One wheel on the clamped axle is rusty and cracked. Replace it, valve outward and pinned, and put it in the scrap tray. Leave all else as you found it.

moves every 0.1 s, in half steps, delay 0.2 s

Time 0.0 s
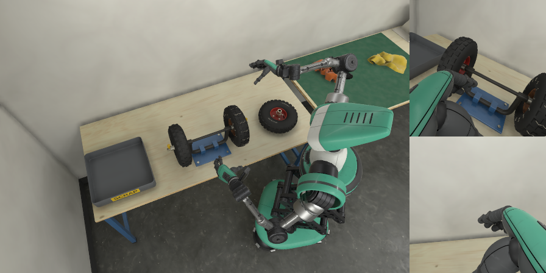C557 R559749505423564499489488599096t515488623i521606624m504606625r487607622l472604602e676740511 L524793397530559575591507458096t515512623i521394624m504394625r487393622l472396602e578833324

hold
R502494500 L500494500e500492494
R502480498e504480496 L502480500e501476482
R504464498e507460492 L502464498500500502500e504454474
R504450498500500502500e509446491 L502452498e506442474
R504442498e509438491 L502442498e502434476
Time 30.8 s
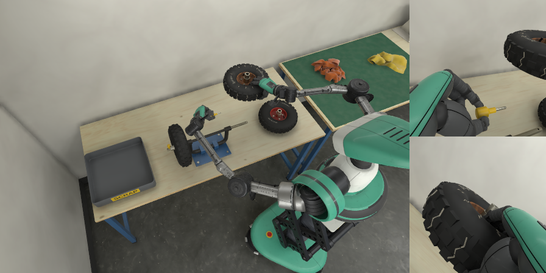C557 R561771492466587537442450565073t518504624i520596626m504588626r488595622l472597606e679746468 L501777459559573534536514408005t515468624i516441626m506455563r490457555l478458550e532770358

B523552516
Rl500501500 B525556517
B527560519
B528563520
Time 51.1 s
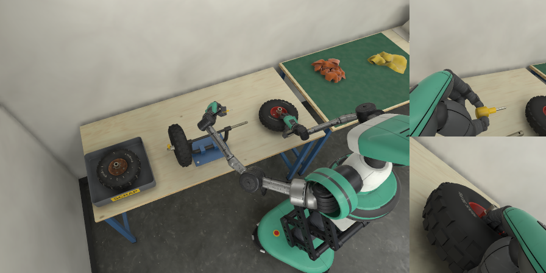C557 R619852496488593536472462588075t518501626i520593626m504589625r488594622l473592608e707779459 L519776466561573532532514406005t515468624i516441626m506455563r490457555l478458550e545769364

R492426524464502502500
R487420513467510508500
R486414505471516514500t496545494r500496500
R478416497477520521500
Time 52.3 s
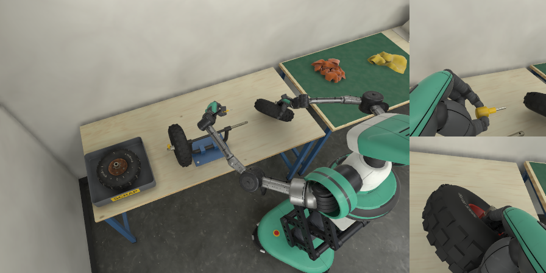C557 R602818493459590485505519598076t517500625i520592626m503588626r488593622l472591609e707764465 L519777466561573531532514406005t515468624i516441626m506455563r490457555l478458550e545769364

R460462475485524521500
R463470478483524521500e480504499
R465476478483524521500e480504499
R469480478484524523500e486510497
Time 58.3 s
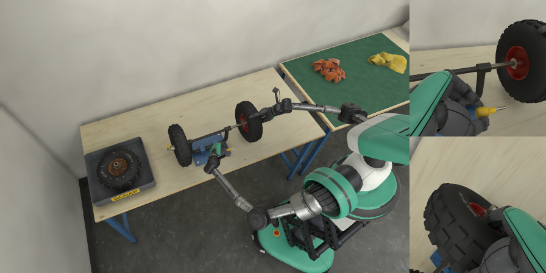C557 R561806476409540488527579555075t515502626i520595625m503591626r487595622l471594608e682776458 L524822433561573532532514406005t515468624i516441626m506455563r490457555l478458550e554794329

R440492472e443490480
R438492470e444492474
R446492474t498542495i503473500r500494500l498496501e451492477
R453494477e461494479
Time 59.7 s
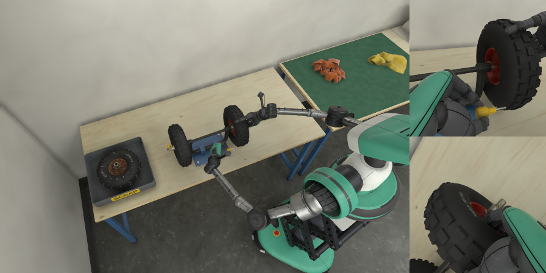C557 R542806469410541489529578556075t516502626i520595625m503590626r487595621l472594607e661772450 L524822433561573532532514406005t515468624i516441626m506455563r490457555l478458550e553793329

Rt500498500i501501500m500501500r500502500l500502499
R498498494t500498500i501500501m500501500r500502500l499502499
R500500496500500500500t500497500i501500501m500501500r500502500l499502499 L500498498
Rt500494499i501499502m501508500r500505500l498507497 L500496498500500502500
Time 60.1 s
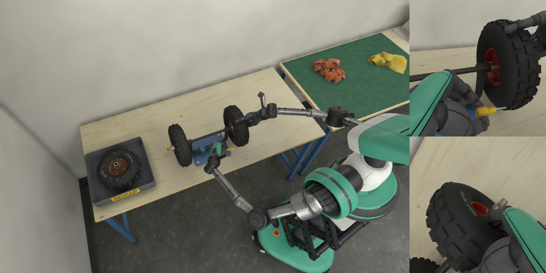C557 R541806469409540489527578556080t516501626i519599624m503594626r487597621l473595607e661772450 L524822433561573532532514406005t515468624i516441626m506455563r490457555l478458550e553793329

R502502496t499494499i502500501m501510500l499508496 L502492500500500504500
R506502498i503499501r500504501l499507496 L508478503497500508500
R510504501500500498500t499497499i503496501m500502499r500501501 L514464505495500514500
R520500503i503496502l500499500 L522446507493500520500
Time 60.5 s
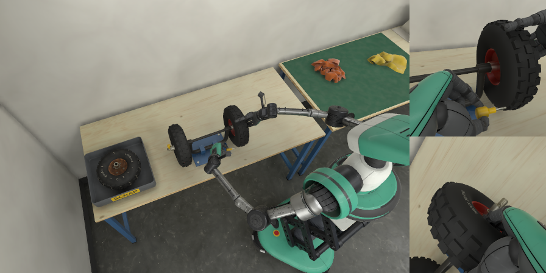C557 R541805469409540489527578556093t516495625i519606624m504601626r487602621l472601604e662772450 L524821433560574532532514406005t515468624i516441626m506455563r490457555l478458550e553793328

R536496508t500498500m500498500 L527434510490500525500
R559494514502500498500i502497501 L535420512490500531500
R575496519i499500500e570508535 L541412517488502535500
R583500517506498498500i499501500e580506533 L547414523486502537500
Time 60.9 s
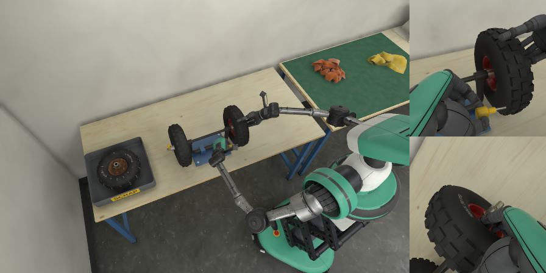C557 R545804469409540489527578556095t515492624i522601626m504603625r487603622l473599605e665773452 L528812434549583528531514406005t515468624i516441626m506455563r490457555l478458550e550788325

R583508511514496497500i498502499 L550420531488500537500
R578520497522492495500 L554428538488500535500
R571532485528490494500 L559436544488500535500
R564538478533488492500i500503499e562528498 L563442550488500537500
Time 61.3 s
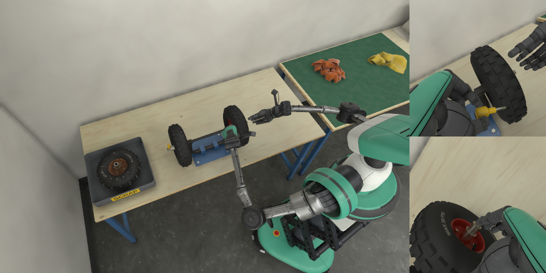C557 R559804472410541490528575560095t515492624i522601626m504602625r487603622l473599605e681775458 L535797438528594520527513404005t515468624i516441626m506455563r490457555l478458550e545781327

R560542476535488492500e557544484 L564452556488500537500
R558542474536488494500e556546478 L564466562486500537500
R556540472536488494500e553532483 L560478566486500537500
R548542467537486492500e545526483 L556496570488502537500
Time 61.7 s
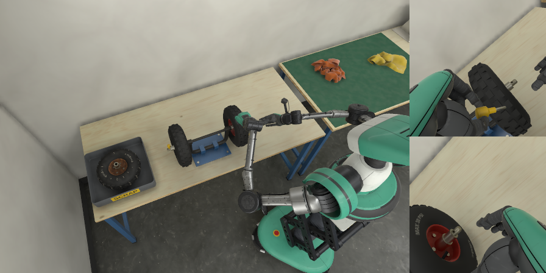C557 R576812469413548493525557578094t515491624i521599626m504602625r487603622l473599605e695781458 L548783448499599510524510403005t515468624i516441626m506455563r490457555l478458550e543777345

R539546460537486492500e538536472 L549510573488502537500
R527546452536488494500 L541526575488500537500
R520548447536488494500 L531540574488500537500
R511544449532488494500 L517552569488500537500
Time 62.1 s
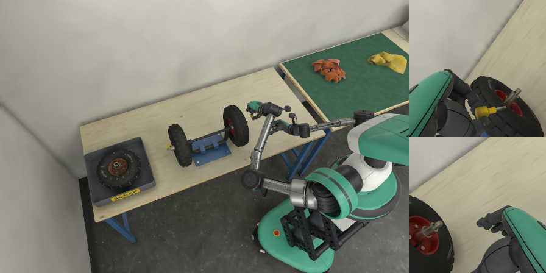C557 R586821462416554499519532593094t515491624i521599626m504602625r487603622l473599605e705788453 L559781463472596500521507402005t516468624i516441626m506455563r490457555l478458550e548772367

R507538454528490496500 L504560560488502537500
R504528466520494497500 L491568548490502533500
R503518478512496499500 L480570537492502530500
R501508488506498498500 L476566525492502524500
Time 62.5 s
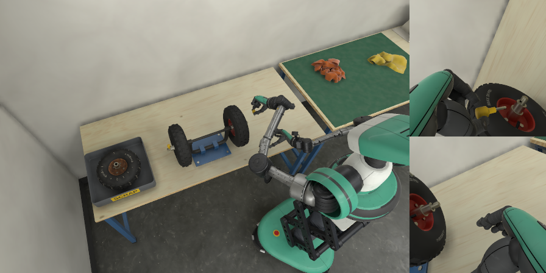C557 R589830452418556505512508599094t515491624i521599626m504602625r487603622l473599605e706794448 L562791477447584491520502402005t516468624i516441626m506455563r490457555l478458550e558770382

L477560515493500518500
L482550507497500510500
L488536501500502506500
L492522497
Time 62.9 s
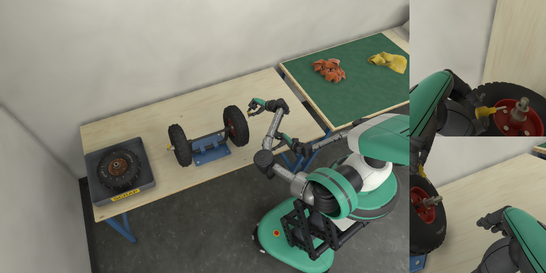C557 R590832449418557507510502599094t515491624i521599626m504602625r487603622l473599605e706795447 L557803483432572486520500402005t516468624i516441626m506455563r490457555l478458550e564772386

L496514498500500500500
hold
L500502500
hold
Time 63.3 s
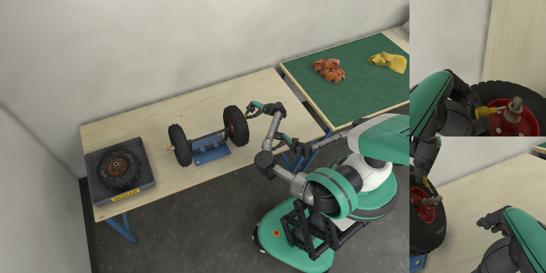C557 R590832449418557507510502599094t515491624i521599626m504602625r487603622l473599605e706795447 L555809483430571487519500402005t516468624i516441626m506455563r490457555l478458550e564774385

hold
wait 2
L498500500
hold
hold
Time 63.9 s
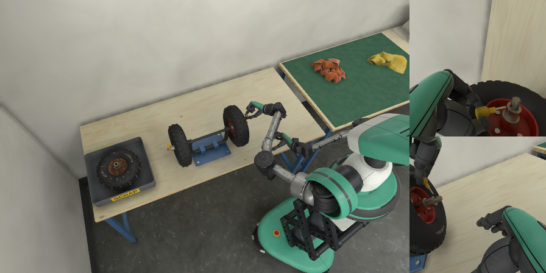C557 R590832449418557507510502599094t515491624i521599626m504602625r487603622l473599605e706795447 L555809483431571487519500402005t516468624i516441626m506455563r490457555l478458550e564774385

hold
L500504500
L500508500
L500510500
L500510500
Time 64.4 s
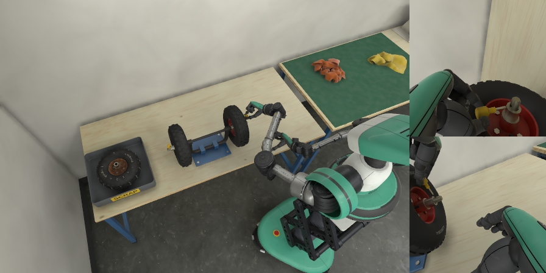C557 R590832449418557507510502599094t515491624i521599626m504602625r487603622l473599605e706795447 L555810483431571487519500402005t516468624i516441626m506455563r490457555l478458550e564774385

L500508500
L500508500
L500508500
L502508498
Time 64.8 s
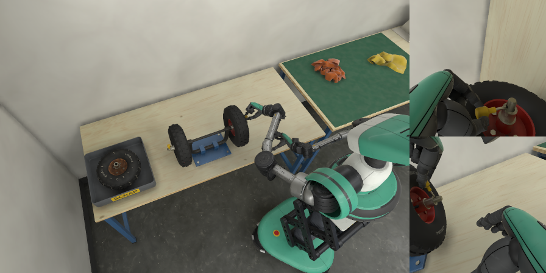C557 R590832449418557507510502599094t515491624i521599626m504602625r487603622l473599605e706795447 L555812483431571486519500402005t516468624i516441626m506455563r490457555l478458550e565775385

L502506498
L500502500
hold
hold
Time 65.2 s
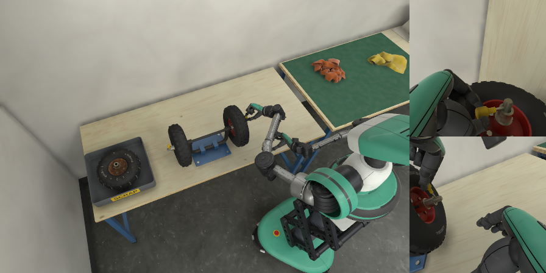C557 R590832449418557507510502599094t515491624i521599626m504602625r487603622l473599605e706795447 L555813483431571487519500402005t516468624i516441626m506455563r490457555l478458550e565776385

L500502500
L500508500
L500512498
L500512498
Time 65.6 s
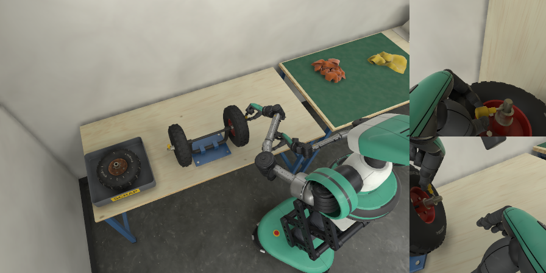C557 R590832449418557507510502599094t515491624i521599626m504602625r487603622l473599605e706795447 L555814483431571487519500402005t515468624i516441626m506455563r490457555l478458550e565776385

hold
hold
hold
Lt502491498i501509498
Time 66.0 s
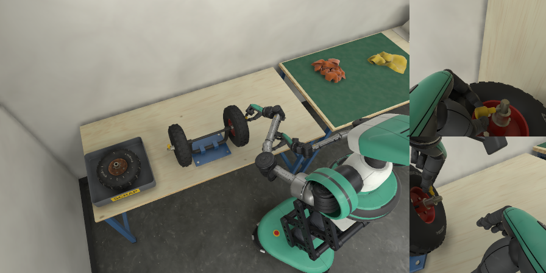C557 R590832449418557507510502599094t515491624i521599626m504602625r487603622l473599605e706795447 L555815483430571487519500402005t515468624i516440626m506455563r490457555l478458550e566776385

Lt501497499i501503499
Lt500501500i500499500
Lt500502500
Lt500502500i500498500
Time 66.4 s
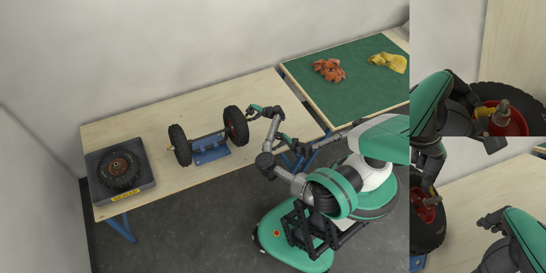C557 R590832449418557507510502599094t515491624i521599626m504602625r487603622l473599605e706795447 L555815483430571487519500402005t515468624i515440626m506455563r490457555l478458550e565776385

Lt500502500
Lt500505500i499493499m500500502r500501501l500501501
Lr500503503l500501503
Lt500503500m500501507r500501505l501502506
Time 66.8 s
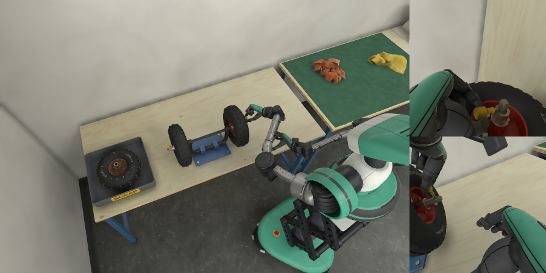C557 R590832449418557507510502599094t515491624i521599626m504602625r487603622l473599605e706795447 L555816483431571487519500402009t515471624i516438626m506455563r490457555l478458550e565776385

Li500499500m500503506r500501504l500500504
Lm500501507r500501507l501501502
L500498500m500500505r500501505l500500502
L500496500r500501505
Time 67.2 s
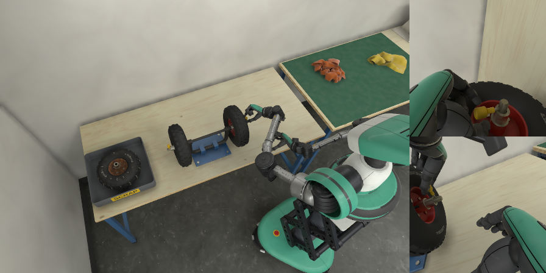C557 R590832449418557507510502599094t515491624i521599626m504602625r487603622l473599605e706795447 L555816483431571487519500402015t514474624i515431625m506457568r490459560l478460555e565776385

L500490500m500500502
L500482500r500500501l500500502e492488501
L500470496m500500501
L503462490
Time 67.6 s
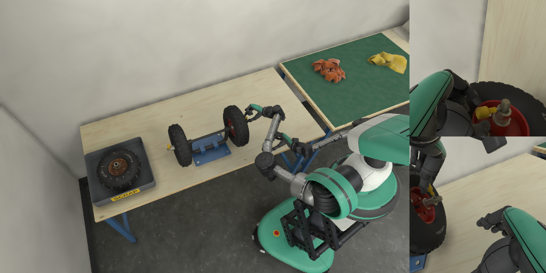C557 R590832449418557507510502599094t515491624i521599626m504602625r487603622l473599605e706795447 L555814483431571487519500402015t514474624i515432625m507457573r490460566l478460557e565776385

L507470480l501500501
L510486473
L508500476
L505504486l500501501
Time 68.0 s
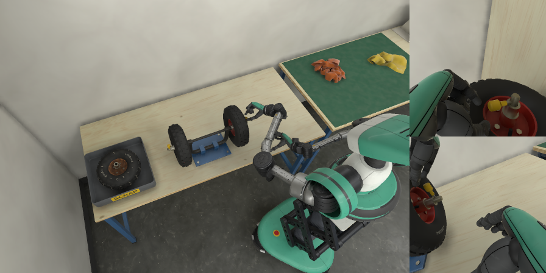C557 R590832449418557507510502599094t515491624i521599626m504602625r487603622l473599605e706795447 L556808480431571487519500402015t514474624i515432625m507457574r490460566l478460559e562774384

hold
L500502498
hold
hold
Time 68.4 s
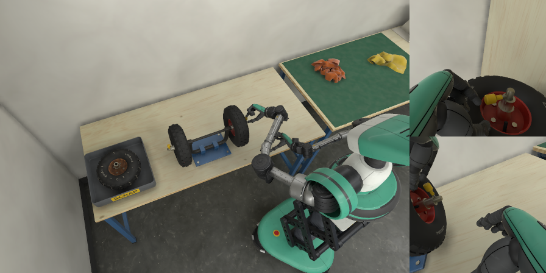C557 R590832449418557507510502599094t515491624i521599626m504602625r487603622l473599605e706795447 L557809478431571487519500402015t514474624i515432625m507457574r490460566l479461560e561775382

L502502500
L502504500
L502508500
L500512500
L500516500
L500516498
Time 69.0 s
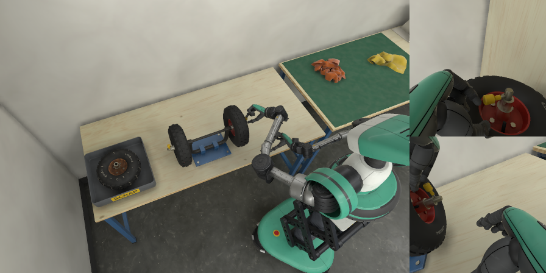C557 R590832449418557507510502599094t515491624i521599626m504602625r487603622l473599605e706795447 L557810477431571487519500402015t514474624i515432625m507457574r490460566l479461560e561775382

L500520496
L498522496
L498522498
L496524498
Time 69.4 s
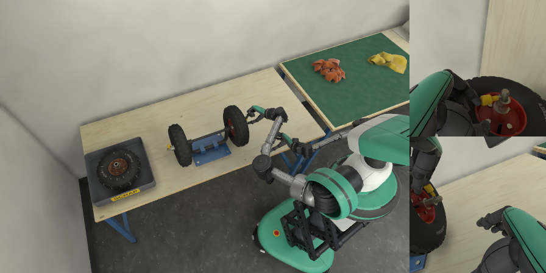C557 R590832449418557507510502599094t515491624i521599626m504602625r487603622l473599605e706795447 L557812477430571487519501402015t514474624i515432625m507457574r490460566l479461560e561776381

hold
R500500502
hold
hold
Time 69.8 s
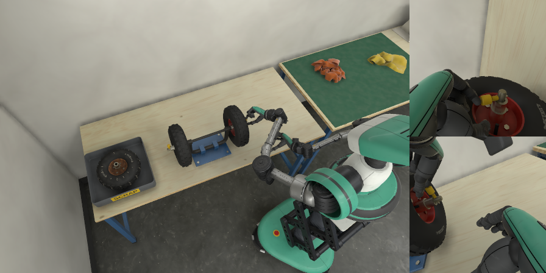C557 R590832449418557507510502599094t515491624i521599626m504602625r487603622l473599605e706795447 L557813477430570488519502402015t514474624i515432625m507457574r490460566l479461560e562777381

R510496505t500497499i500506498m500503500r500503500l499505497e510490507 L498504498t500504501i501497501
R524490508t500496499i500507498m500504500r500504500l499506497e523486510 L500492496t501509501i502491501
R545482513e545478513 L506470494t501514500i502483500
R565476514e565472512 L516446493t501517499i501480499
